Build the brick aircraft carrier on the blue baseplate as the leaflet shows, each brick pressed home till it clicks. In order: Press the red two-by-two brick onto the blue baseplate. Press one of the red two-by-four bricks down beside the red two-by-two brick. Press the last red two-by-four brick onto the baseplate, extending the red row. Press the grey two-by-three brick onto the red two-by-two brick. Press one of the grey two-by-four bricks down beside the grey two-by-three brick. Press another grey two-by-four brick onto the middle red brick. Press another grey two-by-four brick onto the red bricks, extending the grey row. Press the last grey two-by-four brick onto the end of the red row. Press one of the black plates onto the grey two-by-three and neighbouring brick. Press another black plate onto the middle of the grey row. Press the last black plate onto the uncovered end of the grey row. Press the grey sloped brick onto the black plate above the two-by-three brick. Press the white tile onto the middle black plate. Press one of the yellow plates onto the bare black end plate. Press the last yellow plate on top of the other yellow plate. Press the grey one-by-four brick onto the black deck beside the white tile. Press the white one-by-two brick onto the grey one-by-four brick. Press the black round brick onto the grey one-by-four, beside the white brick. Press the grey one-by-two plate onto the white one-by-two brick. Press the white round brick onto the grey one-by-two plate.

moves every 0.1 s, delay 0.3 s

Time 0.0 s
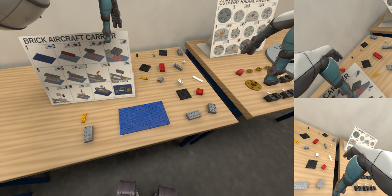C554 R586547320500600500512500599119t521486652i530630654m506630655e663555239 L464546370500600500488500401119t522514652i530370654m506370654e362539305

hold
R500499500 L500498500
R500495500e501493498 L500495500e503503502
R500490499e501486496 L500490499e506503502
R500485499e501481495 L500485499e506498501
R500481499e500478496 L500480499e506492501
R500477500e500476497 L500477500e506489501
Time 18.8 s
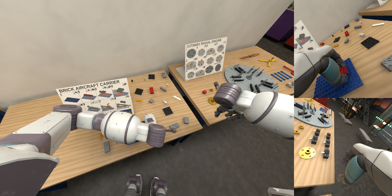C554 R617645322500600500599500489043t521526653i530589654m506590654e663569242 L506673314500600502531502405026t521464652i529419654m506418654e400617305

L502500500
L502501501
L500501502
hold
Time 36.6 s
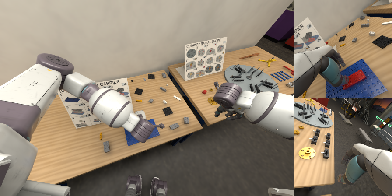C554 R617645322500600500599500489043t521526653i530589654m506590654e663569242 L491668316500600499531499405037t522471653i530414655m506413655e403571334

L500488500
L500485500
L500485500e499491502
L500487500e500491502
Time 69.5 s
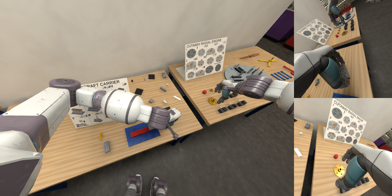C554 R621640358501600500520500598075t522510653i530606654m506606654e668538240 L535654313501600500434501425058t521482653i530404654m506403654e404595324

R500500500 L474487497501481501500e495506493
L474490496500481501500e495509492
L475491497500481501500e496509492
L476494496500481501500e497511492
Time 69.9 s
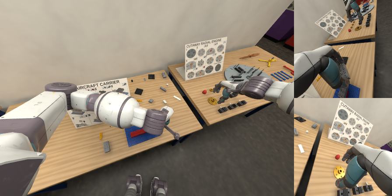C554 R622643359501600500512500599075t522510653i530606654m506606654e668538241 L524648312501600500458501409058t521482653i530404654m506403654e400597321

L476497497500481501500e498511491
L475501497500481501500e497513489
L476505497500481501500e497514488
L477511496500481501500e497516486
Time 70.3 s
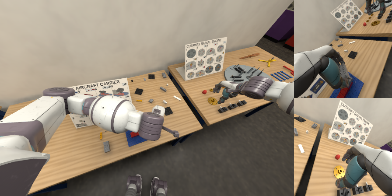C554 R623643359501600500512500599075t522510653i530606654m506606654e668538241 L513645310502600500485500401058t521482653i530404654m506403654e397602317

L479518497500481501500e498514487
L481527497500481501500e502496504
L485534498500483501500e506488513
L490535501500487501500e505498504
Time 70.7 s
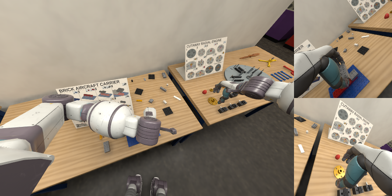C554 R623643359501600500512499599075t522510653i530606654m506606654e668538240 L503649309502600500513500401058t521482653i530404654m506403654e395607311

L495533500499492501500e503509494
L498526499500496501500e501509493
L499516499e501505496
L500507500
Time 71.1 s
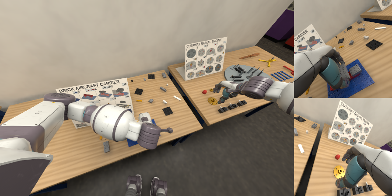C554 R623643359501600500512500599075t522510653i530606654m506606654e668538240 L498663309501600500532500405058t521482653i530404654m506403654e396606312

hold
hold
hold
L501501500
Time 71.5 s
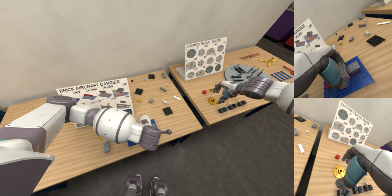C554 R623643359501600500512499599075t522510653i530606654m506606654e668538241 L498668309500600500534500406058t521482653i530404654m506403654e396608311

L503503501499501499500
L503503501
L501502501
L500502501
L500503500
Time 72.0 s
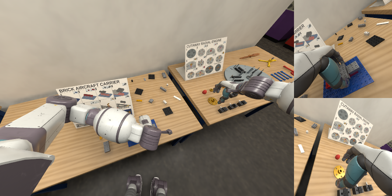C554 R623643359501600500512499599075t522510653i530606654m506606654e668538241 L499668309501600500533499405058t521482653i530404654m506403654e396608311

L500508499
L500512499
L499511498
L499509498
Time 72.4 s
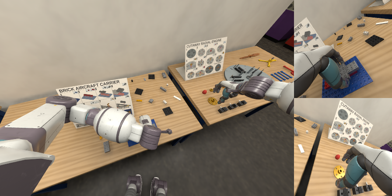C554 R623643359501600500512499599075t522510653i530606654m506606654e668538241 L499669310501600500533499405058t521482653i530404654m506404654e396608311

hold
hold
L500505499t502477497i499515498m500508499
L500502500t500492500i500505500m500503500
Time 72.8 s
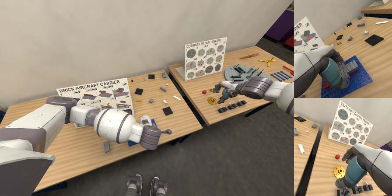C554 R623644359501600500512500599075t522510653i530606654m506606654e668538241 L499670310502600500533499406057t521481653i530404654m506403654e396609311

L500501500t500501500i500499500m500499500
L500500500
L500499500i500499500m500499500
R499499501 L500498500t500500499i500499500m500499500
